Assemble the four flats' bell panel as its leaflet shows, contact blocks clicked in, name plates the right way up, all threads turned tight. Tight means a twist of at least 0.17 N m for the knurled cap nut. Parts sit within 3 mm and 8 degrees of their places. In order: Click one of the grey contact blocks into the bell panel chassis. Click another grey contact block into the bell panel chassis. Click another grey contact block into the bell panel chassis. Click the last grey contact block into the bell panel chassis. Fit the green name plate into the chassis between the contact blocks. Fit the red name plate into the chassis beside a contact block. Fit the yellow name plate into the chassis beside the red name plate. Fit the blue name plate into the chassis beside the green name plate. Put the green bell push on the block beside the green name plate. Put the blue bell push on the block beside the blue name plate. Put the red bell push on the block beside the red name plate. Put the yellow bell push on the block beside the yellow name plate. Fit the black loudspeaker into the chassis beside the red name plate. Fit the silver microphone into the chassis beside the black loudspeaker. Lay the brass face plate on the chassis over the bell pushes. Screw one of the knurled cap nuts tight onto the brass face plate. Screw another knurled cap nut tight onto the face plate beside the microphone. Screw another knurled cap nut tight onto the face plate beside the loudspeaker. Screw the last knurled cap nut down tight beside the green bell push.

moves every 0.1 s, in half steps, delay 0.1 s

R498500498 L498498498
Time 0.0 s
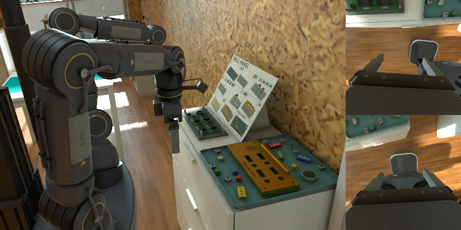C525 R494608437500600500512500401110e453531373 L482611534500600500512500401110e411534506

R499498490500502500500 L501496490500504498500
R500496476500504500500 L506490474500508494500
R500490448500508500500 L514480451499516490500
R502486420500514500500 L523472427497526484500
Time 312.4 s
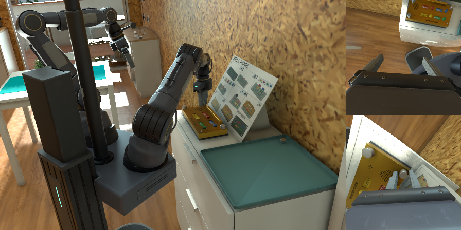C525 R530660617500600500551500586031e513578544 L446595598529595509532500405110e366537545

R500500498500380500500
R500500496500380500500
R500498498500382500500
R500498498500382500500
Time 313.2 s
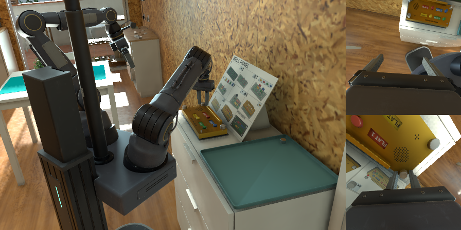C525 R530660617500600500409500541031e520581542 L446595598529595510532500405110e366537545

hold
hold
hold
R500498496500508500500
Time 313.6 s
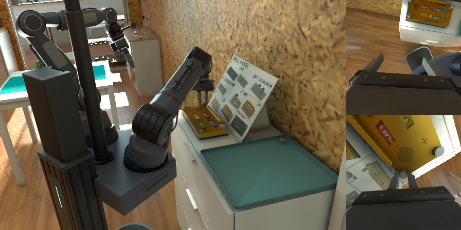C525 R530660617500600500405500530022e520581542 L446595598529595510532500405110e366537545

R500498496500546500500
R500498496500590500500
R500498498502614500500e479488507
R500498498502620500500
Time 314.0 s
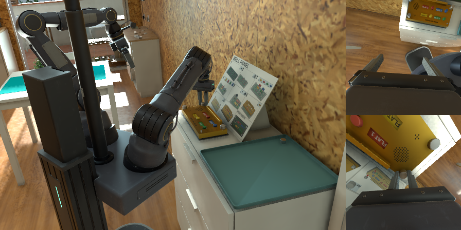C525 R530660617500600500418500558021e519581543 L446595598529595509532500405110e366537545

R500498498500622500500
R500498498500620500500
R500498498500618500500
R500498498500620500500
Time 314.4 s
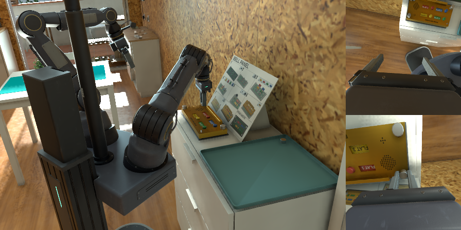C525 R530660617500600500489500599021e515579544 L446595598529595510532500405110e366537545

R500498498500618500500
R500498498500622500500
R500498498500620498500
R500498498500622498500
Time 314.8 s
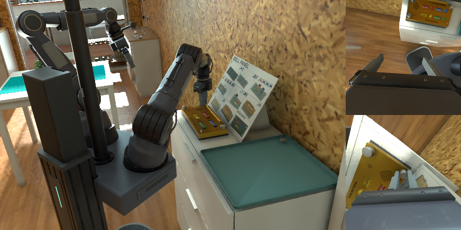C525 R530660617500600500567500575021e512577545 L446595598529595510532500405110e366537545

R500498498500620500500
R500498498502618500500
R500500498502620498500
R500500498500618500500
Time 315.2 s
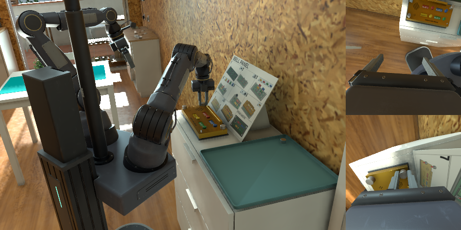C525 R530660617500600500600500498021e508576546 L446595598529595510532500405110e366537545

R502500498500620500500
R502500498500618500500
R502500498500618498500
R502500498500618498500
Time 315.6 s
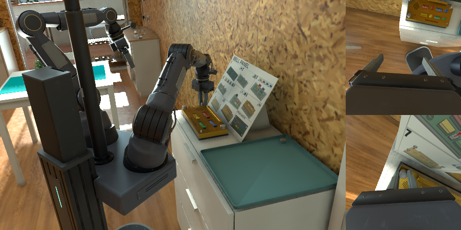C525 R530660617500600500565500424021e504576548 L446595598529595510532500405110e366537545

R502500498500622500500
R502500498500622500500
R502500498500620498500
R502500498500618498500
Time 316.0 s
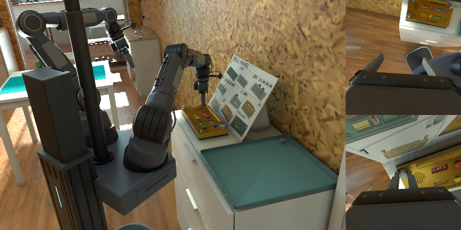C525 R530660617499600500486500401021e500577549 L446595598529595510532500405110e366537545

R502500498500620498500
R502500498500618500500e475508508
R502500498500620500500
R502500496500618500500
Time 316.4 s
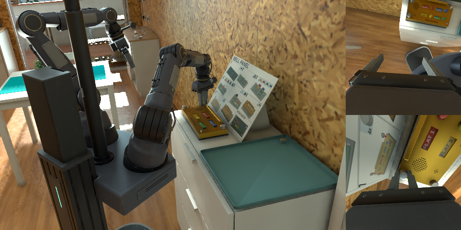C525 R530661617500600500416500445021e496578551 L446595598529595509532500405110e366537545

R502500496500620498500
R500500496500614498510
R500500496500574498509
R500498496
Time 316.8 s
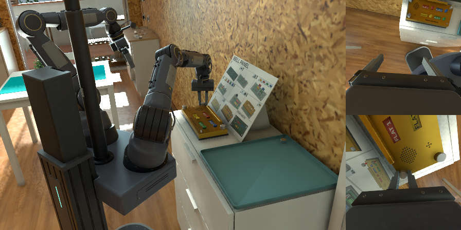C525 R530661617500600500403500525021e492579553 L446595598529595509532500405110e366537545

R500498498500504500500
hold
hold
hold
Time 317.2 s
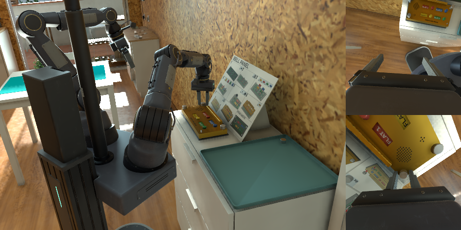C525 R530661617500600500407500537030e492579553 L446595598529595509532500405110e366537545

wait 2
R500498496500452500500
R500496496500406500500
R500496496500384500500
R500498498500380500500
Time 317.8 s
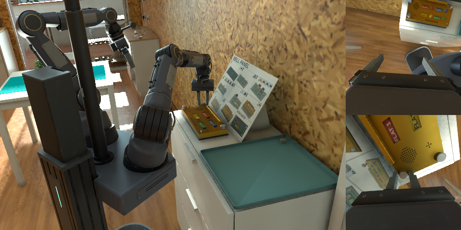C525 R530660617500600500400500506030e493579552 L446595598529595509532500405110e366537545

R500498498500382500500
R500498498500382500500
R498498498500382500500
R500500496500382500500
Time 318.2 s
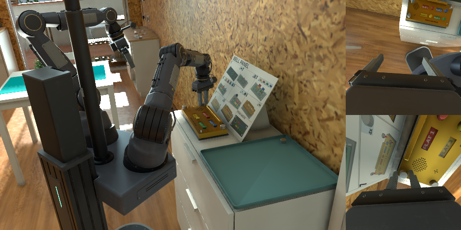C525 R530660617500600500430500429030e497577551 L446595598529595509532500405110e366537545

R500498498500380500500
R500498498500378500500e516500495
R500498498500380500500
R500500496500380500500
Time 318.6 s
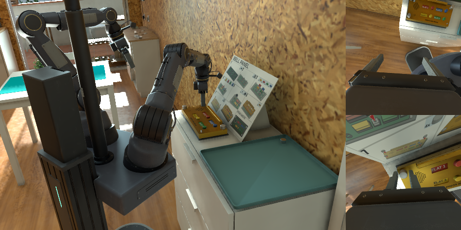C525 R530660617501600500517500401030e501576549 L446595598529595509532500405110e366537545

R500498498500380500500
R500498498500382500500
R500498498500380500500
R500498498500382500500
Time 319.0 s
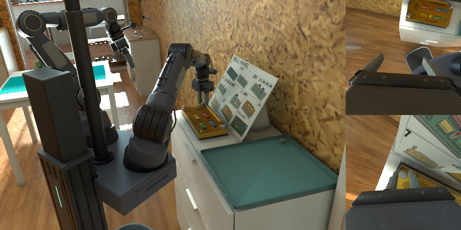C525 R530660617500600500579500439030e505576547 L446595598529595509532500405110e366537545

R500498498498380500500
R500498498498382500500
R500500496500380500500
R498500496500380500500
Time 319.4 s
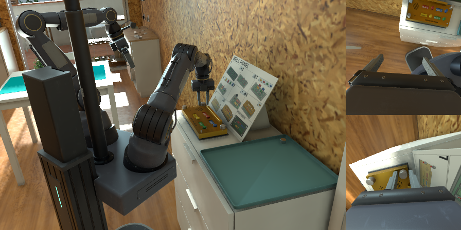C525 R530660617500600500598500518030e509577546 L446595598529595509532500405110e366537545

R500498498500382500500
R498498498500382500500
R500498498500382500500
R500498498500380500500
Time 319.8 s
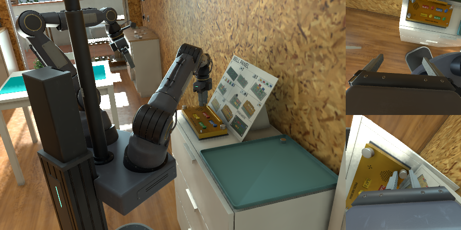C525 R530660617500600500552500586030e513578545 L446595598529595509532500405110e366537545

R500498498500380500500
R500500498500382500500
R498500498500382500500
R500498496500382500500
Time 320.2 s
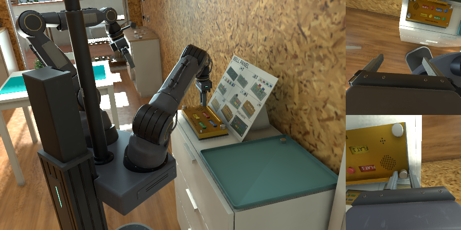C525 R530660617500600500469500595030e517579543 L446595598529595510532500405110e366537545

R500498496500380500500
R500498498500388500469
R500500498500428500500
R500500498500472500500
